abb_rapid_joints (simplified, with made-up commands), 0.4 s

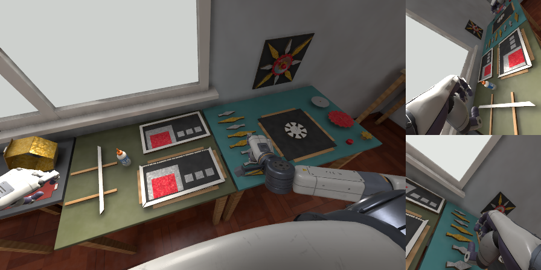R joints -7 68 -39 137 -23 -70 92, 418 -312 171, 41 -11 -91, 88 -23 42, 15, tips 17 26 106, 17 68 108, 7 43 74, -10 41 66, -21 39 59. L joints 34 99 -64 122 131 -11 -81, 438 353 244, 42 0 -91, -51 82 -24, 15, tips 17 -26 106, 17 -68 107, 7 -43 74, -9 -40 66, -21 -39 59. Torso joints 800. Base. Camera 122 -28 726, 59 -19 -78, -30 -95 0
T_ROB_R: MoveAbsJ [-7.0,68.1,-38.8,136.5,-23.2,-70.0,91.9], v10, fine, tool0;
T_ROB_R: g_MoveTo 15.0;
T_ROB_R: Set_thumb [16.8,25.6,106.4];
T_ROB_R: Set_index [17.3,67.8,107.5];
T_ROB_R: Set_middle [6.6,43.3,74.1];
T_ROB_R: Set_ring [-9.5,40.5,65.9];
T_ROB_R: Set_little [-21.0,39.3,59.1];
T_ROB_L: MoveAbsJ [34.5,99.1,-64.1,122.2,130.6,-10.8,-80.6], v10, fine, tool0;
T_ROB_L: g_MoveTo 15.0;
T_ROB_L: Set_thumb [17.0,-25.6,106.3];
T_ROB_L: Set_index [17.2,-67.8,107.5];
T_ROB_L: Set_middle [6.6,-43.4,74.3];
T_ROB_L: Set_ring [-9.5,-39.8,66.4];
T_ROB_L: Set_little [-21.1,-39.1,59.4];
Set_torso [800.4];
Set_base [0.0,0.0,0.0];

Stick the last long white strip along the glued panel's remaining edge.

T_ROB_R: MoveAbsJ [-6.9,67.8,-38.9,136.9,-23.4,-70.5,91.5], v60, fine, tool0;
T_ROB_R: Set_thumb [16.8,25.7,106.4];
T_ROB_R: Set_index [17.0,68.6,107.6];
T_ROB_R: Set_middle [6.6,43.4,73.8];
T_ROB_R: Set_ring [-9.6,40.4,65.5];
T_ROB_R: Set_little [-20.7,39.3,59.2];
T_ROB_L: MoveAbsJ [36.2,99.2,-65.9,122.0,132.9,-11.0,-83.0], v60, fine, tool0;
T_ROB_L: g_MoveTo 15.1;
T_ROB_L: Set_thumb [16.9,-25.9,106.3];
T_ROB_L: Set_index [17.7,-66.9,107.7];
T_ROB_L: Set_middle [6.6,-43.4,74.1];
T_ROB_L: Set_ring [-9.5,-40.3,66.2];
T_ROB_L: Set_little [-21.3,-39.6,58.9];
Set_base [0.9,-21.5,0.0];
